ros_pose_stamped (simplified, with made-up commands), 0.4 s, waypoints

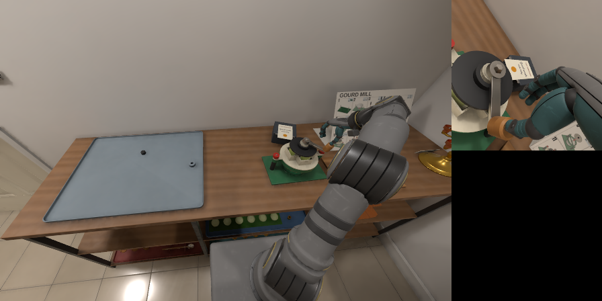R 455 -300 216, -1 -1 -100, 97 25 -2, 35, tips 15 16 105, 20 63 106, 5 63 106. Base. Head -6 47. Camera 16 150 662, 68 -7 -73, -10 -99 0
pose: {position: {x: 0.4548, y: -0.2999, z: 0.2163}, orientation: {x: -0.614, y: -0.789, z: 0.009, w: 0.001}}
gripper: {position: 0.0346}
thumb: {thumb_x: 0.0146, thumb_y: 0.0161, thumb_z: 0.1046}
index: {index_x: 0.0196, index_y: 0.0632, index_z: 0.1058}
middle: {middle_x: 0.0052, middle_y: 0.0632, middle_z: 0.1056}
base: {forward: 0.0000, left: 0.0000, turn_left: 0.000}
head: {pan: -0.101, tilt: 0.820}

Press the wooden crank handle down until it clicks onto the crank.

pose: {position: {x: 0.4565, y: -0.2980, z: 0.2068}, orientation: {x: -0.613, y: -0.790, z: 0.001, w: -0.002}}
gripper: {position: 0.0196}
thumb: {thumb_x: 0.0186, thumb_y: 0.0221, thumb_z: 0.1046}
middle: {middle_x: 0.0052, middle_y: 0.0634, middle_z: 0.1057}
head: {pan: -0.103, tilt: 0.820}
